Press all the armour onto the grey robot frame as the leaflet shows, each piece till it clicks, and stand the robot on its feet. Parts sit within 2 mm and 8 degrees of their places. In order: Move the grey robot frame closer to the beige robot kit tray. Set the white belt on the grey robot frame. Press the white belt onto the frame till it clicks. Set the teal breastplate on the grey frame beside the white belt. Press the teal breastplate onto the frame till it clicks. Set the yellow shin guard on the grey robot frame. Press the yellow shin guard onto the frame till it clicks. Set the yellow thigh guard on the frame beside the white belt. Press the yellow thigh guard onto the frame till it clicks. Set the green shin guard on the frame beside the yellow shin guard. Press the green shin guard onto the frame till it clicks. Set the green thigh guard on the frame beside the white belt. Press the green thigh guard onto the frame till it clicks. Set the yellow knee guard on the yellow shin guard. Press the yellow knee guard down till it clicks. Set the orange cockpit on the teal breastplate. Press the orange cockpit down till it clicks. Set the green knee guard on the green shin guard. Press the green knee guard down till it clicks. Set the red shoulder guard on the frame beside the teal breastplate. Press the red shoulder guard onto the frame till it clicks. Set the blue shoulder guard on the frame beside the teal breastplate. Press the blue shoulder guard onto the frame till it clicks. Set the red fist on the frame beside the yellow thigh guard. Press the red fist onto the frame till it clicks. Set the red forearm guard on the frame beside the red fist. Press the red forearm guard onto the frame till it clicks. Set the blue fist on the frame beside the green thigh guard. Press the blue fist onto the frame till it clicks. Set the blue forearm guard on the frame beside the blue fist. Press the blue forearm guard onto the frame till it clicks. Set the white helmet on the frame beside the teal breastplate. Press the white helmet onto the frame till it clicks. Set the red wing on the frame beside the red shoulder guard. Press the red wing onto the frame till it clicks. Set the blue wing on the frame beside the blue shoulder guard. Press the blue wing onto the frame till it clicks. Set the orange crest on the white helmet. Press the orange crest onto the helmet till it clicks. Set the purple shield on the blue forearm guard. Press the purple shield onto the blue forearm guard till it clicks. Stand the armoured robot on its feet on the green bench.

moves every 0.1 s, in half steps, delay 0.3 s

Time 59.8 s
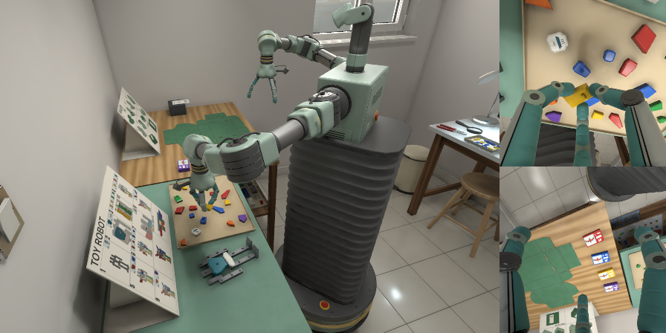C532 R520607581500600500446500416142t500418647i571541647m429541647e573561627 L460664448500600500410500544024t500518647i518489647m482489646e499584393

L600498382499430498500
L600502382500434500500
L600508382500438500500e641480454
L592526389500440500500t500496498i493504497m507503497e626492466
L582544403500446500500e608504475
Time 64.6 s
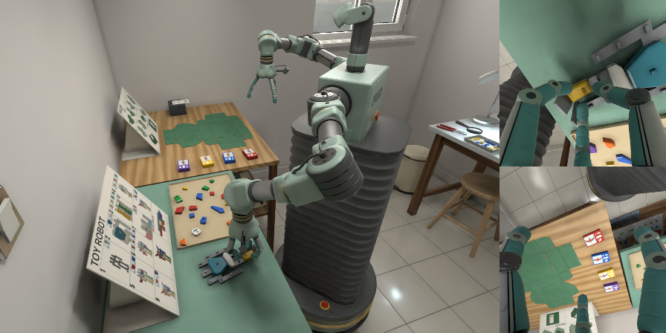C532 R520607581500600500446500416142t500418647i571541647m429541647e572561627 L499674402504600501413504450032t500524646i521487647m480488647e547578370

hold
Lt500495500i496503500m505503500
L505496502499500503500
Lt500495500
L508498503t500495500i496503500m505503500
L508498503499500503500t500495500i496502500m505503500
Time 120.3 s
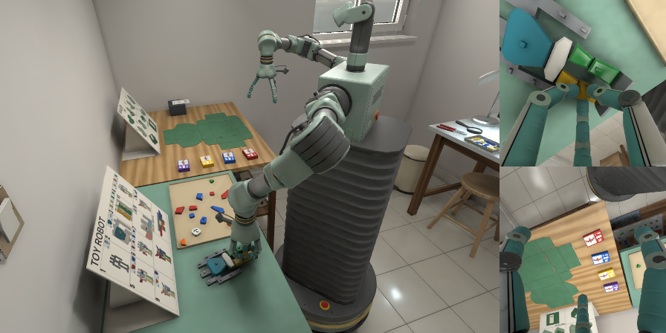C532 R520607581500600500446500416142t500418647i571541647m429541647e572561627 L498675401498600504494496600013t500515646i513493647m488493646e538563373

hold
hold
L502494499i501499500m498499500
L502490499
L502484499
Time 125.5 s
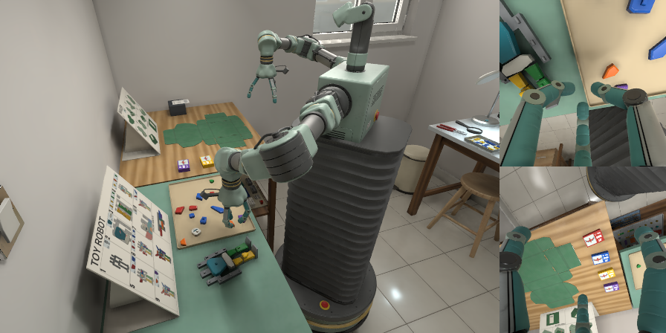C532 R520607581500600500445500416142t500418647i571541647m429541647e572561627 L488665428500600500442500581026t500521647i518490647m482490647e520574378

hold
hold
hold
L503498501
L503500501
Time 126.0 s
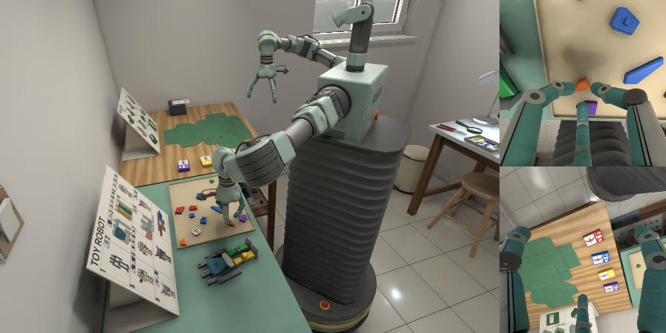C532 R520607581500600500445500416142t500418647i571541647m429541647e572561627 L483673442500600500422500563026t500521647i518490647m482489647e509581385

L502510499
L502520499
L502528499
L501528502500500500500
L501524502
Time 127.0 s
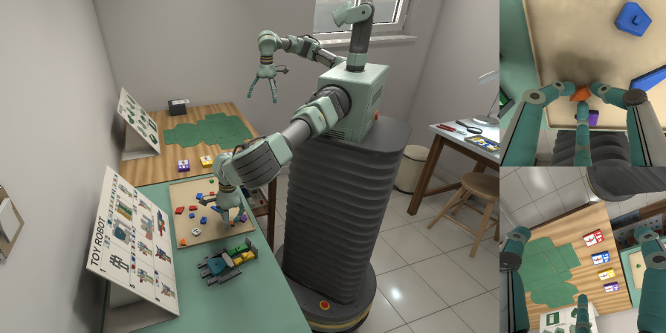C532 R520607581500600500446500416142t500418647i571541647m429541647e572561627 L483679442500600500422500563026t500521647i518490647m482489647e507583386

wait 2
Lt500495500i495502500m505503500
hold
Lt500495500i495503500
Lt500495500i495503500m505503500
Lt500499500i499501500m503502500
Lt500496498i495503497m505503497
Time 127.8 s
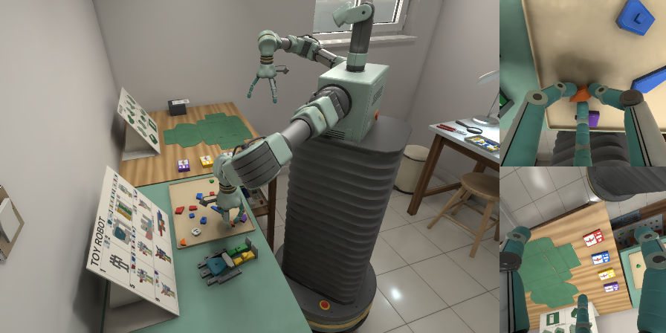C532 R520607581500600500445500416142t500418647i571541647m429541647e572561627 L483679442500600500422500563019t500517647i515491647m485491647e507583387

Lt500495497i493504496m507504496
hold
L502496499i494504497m506503497
L502492499t500496498
L502484499
L503474501
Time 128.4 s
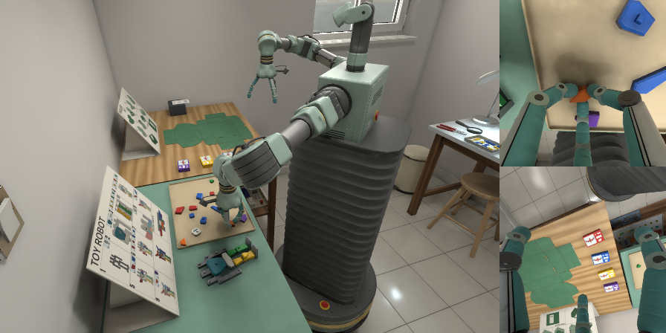C532 R520607581500600500445500416142t500418647i571541647m429541647e572561627 L483679442500600500422500563016t500516647i514492647m486492647e507583387

L503472501
L503478501
hold
hold
hold
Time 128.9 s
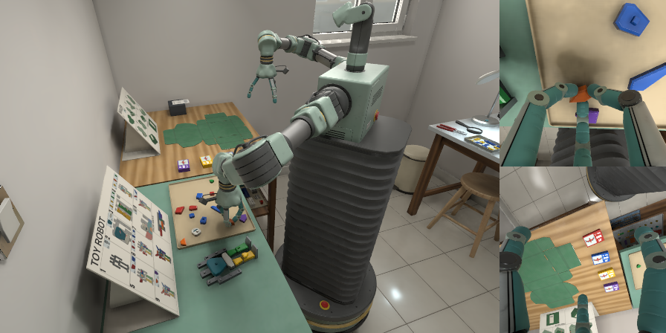C532 R520607581500600500446500416142t500418647i571541647m429541647e572561627 L483677442500600500422500563016t500516646i514492647m486492647e508582386

hold
L502476495500494500500
L500458485500484500500
L495440459500464500500
L490436431500446500500
L486446403500428500500
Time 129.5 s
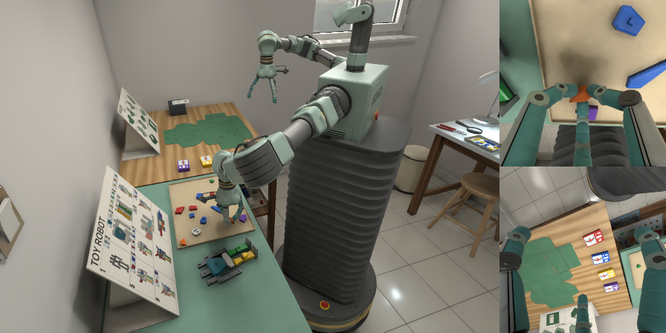C532 R520607581500600500445500416142t500418647i571541647m429541647e572561627 L483675442500600500422500562016t500516646i514492647m486492647e508582385

L483462384500418500500e575464460
L481478374500410500500e570474466
L479490371500406500500
L479498369500406500500
L479506371498408501500
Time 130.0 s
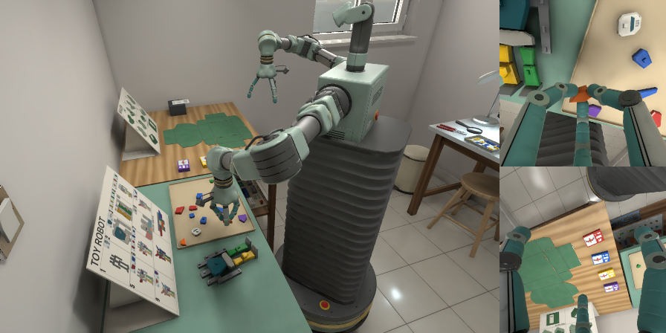C532 R520607581500600500446500416142t500418647i571541647m429541647e572561627 L480665429500600500405500532016t500516646i514492647m486492647e519574379

L481516379498414501500
L484528393498424501500
L488536421499446503500
L493538449498466501500
L499526477
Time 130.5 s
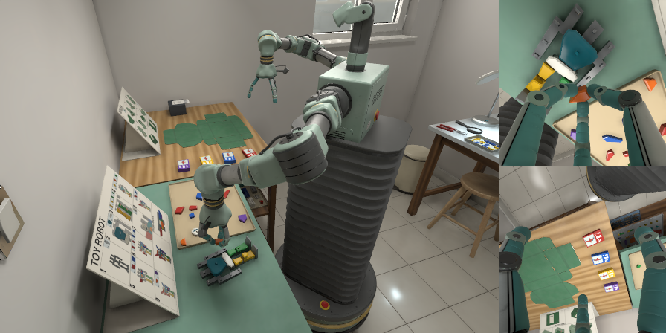C532 R520607581500600500445500416142t500418647i571541647m429541647e572561627 L476665403500600500405500470016t500516646i514492647m486492647e530571374

L501514491
hold
hold
hold
L503500501
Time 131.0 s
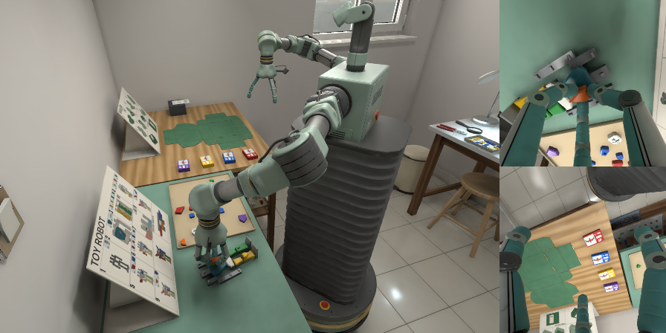C532 R520607581500600500446500416142t500418647i571541647m429541647e572561627 L474672393500600500415500447016t500516646i514492647m486492647e530572374

L503504503500498500500
L503506503
L503506501
L503504501500500500500
L503504501
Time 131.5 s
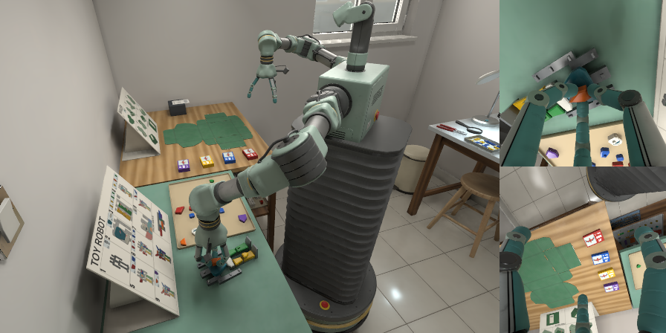C532 R520607581500600500445500416142t500418647i571541647m429541647e572561627 L474673393500600499415500447016t500516646i514492647m486492647e529573375

hold
hold
hold
Li493503497m505504498
hold
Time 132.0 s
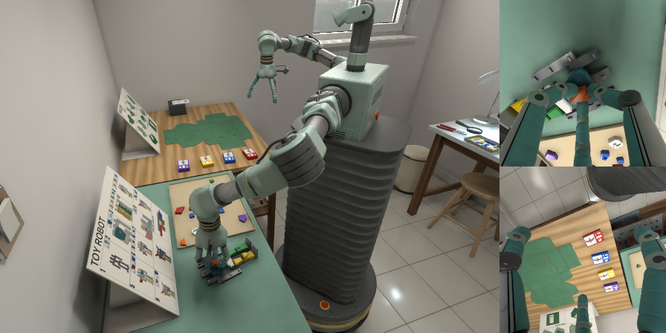C532 R520607581500600500445500416142t500418647i571541647m429541647e572561627 L474674393500600499415500447016t500516646i514492647m486492647e528573375

hold
Lt500498499i497502498m503502498
Lt500501500i500501500m501500500
Lt500502500i502499500m499499500
Lt500503500i503499500m498498500
hold
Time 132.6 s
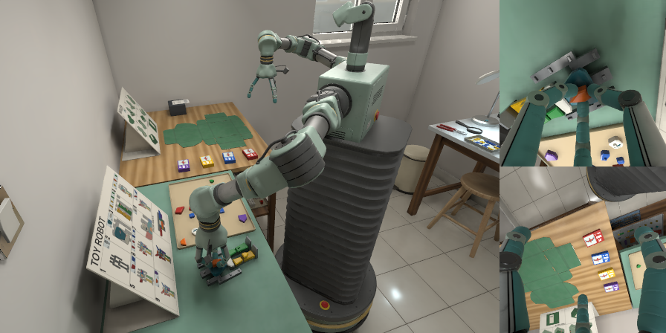C532 R520607581500600500446500416142t500418647i571541647m429541647e572561627 L474674393501600499415500447016t500516647i514492647m486492647e528573375

Lt500501500i501499500
L502494499
L502488499m499500500e504504499
L502480499e507504497
L503474501
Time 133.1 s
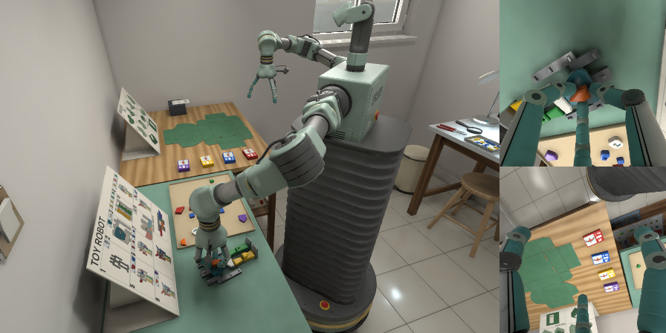C532 R520607581500600500445500416142t500418647i571541647m429541647e572561627 L474674393501600499415500447022t500519647i517491647m484491647e528573375

L503474501
L504480500
hold
hold
hold
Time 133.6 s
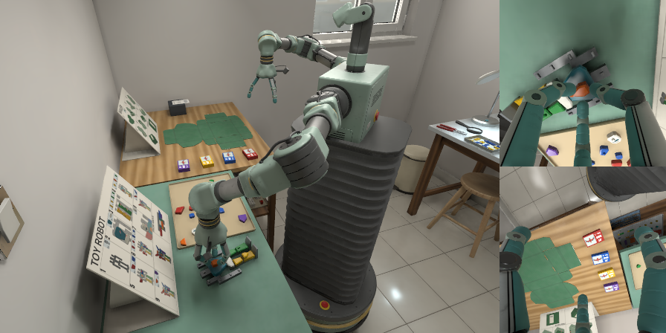C532 R520607581500600500446500416142t500418647i571541647m429541647e573561627 L474671393500600499415500447022t500519647i517490647m483491647e530573374

hold
Lt500495500i495503500m505503500
hold
L503498501t500495500m505503500
Lt500495500i495503500m506503500
Lt500495500i495503500m505503500
L505498502t500495500i495503500m505503500
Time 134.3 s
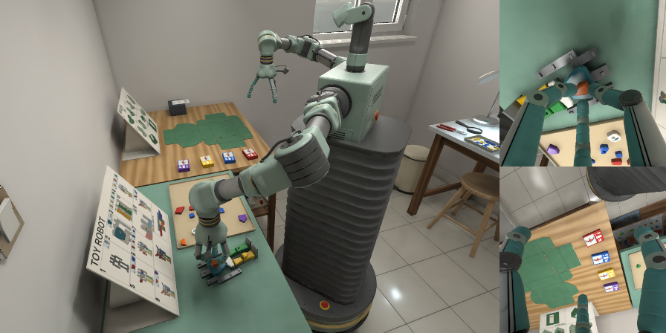C532 R520607581500600500446500416142t500418647i571541647m429541647e572561627 L475670393501600499415500447016t500516647i514492647m486492647e531573374

L505498502501500502500t500495500i495503499m506503499
Lt500495500i495503499m505503499
L504502500t500498500i498501499m502501499
L504506500t500496498i494504497m506504497
L504514500t500495497i493504496m507504496
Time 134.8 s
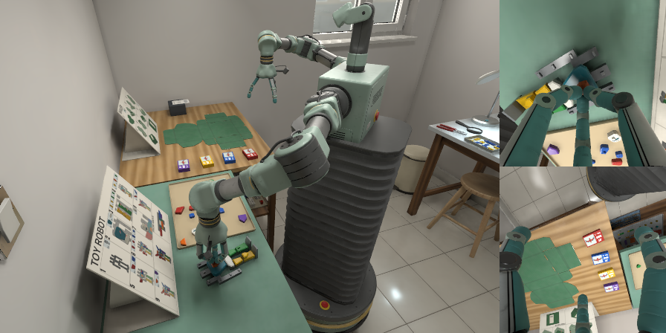C532 R520607581500600500446500416142t500418647i571541647m429541647e572561627 L475670393500600499415500447001t500509647i508496647m493496647e531573374

L503518501i493504497
L502522499t500486492i481511488m519511488
L502526499t500476484i470517475m530517475
L501526497t500471479i465520466m535520466
L501524497i466519467
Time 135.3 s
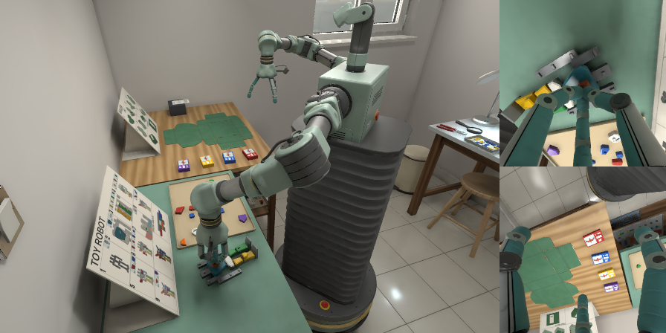C532 R521607582500600500445500416142t500418647i571541647m429541647e572561627 L475671393499600500416499446000t500508647i507497647m494497647e531573374

L502514495
L503504497m534519468
L503490497
L503474497
L503454497
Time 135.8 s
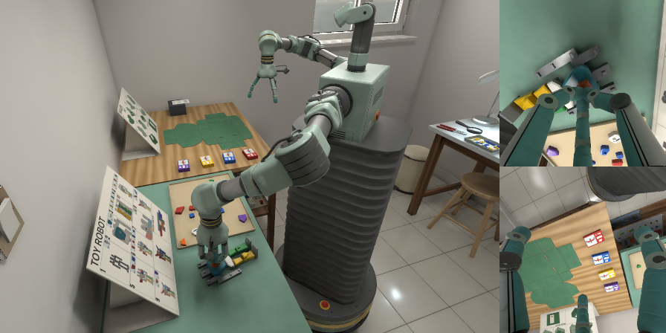C532 R521607582500600500446500416142t500418647i571541647m429541647e572561627 L475672394499600500416499446000t500506646i505498646m495497646e530573374

L504440500
L505448502500500500500
hold
hold
hold
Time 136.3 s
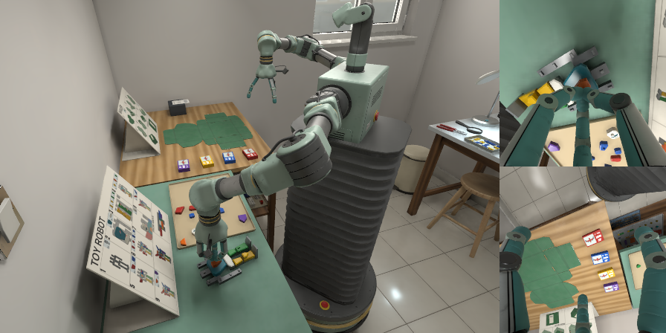C532 R520607581500600500446500416142t500418647i571541647m429541647e572561627 L475667393500600500416500446000t500506646i505498646m495497646e533571373

Lt500475483i469517472m531518471
Lt500481487i475513480m525515479
L501496514t500484489i479512483m521513482
L496496540t500496495i492504492m508506492
L491496576t500510499i508495499m491496499e464516512
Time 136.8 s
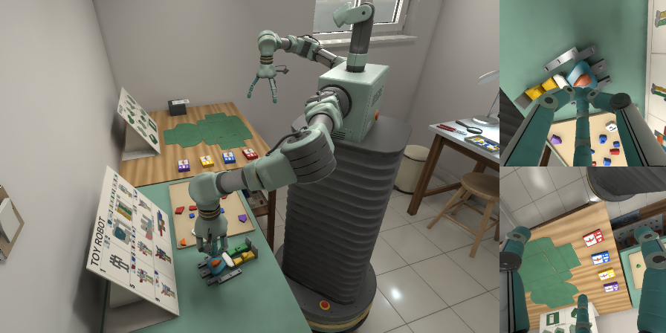C532 R520607581500600500446500416142t500418647i571541647m429541647e572561627 L475664393500600500415500447000t500506646i505498646m495497646e534570373

L485498611t500515501i514492501m485493501e448528516
L482498636
L479496650t500507501i509495502m491495502
L481498655500502500500i503498501
L482498657m500499500
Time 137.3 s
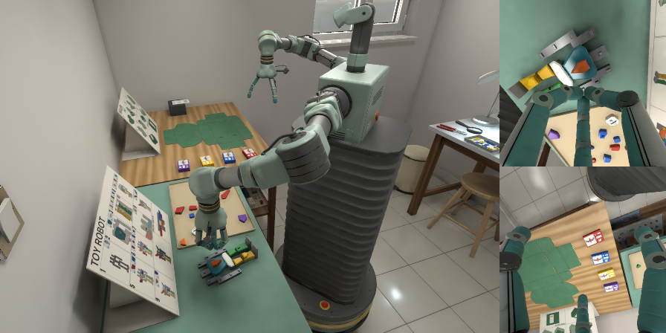C532 R521607581500600500446500416142t500418647i571541647m429541647e573561627 L474664402500600500415500447008t500514645i510495645m490496645e530572374

L480498658t500499500i499500500
L480498658m501500500
L480498658m501500500
L480496658i499500500
L480496658501502502500m501500500
